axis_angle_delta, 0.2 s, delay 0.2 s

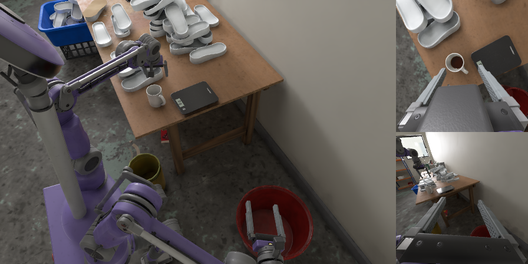R 421 -342 910, 44 88 -16, 85 -47 -24, 80. L 352 433 875, 10 32 -94, 93 -36 -2, 80. Camera 124 -573 1775, 23 55 -80, 90 -43 -4

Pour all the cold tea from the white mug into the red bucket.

right position: 0.0 0.0 -3.6
left position: 0.0 -0.1 -3.6
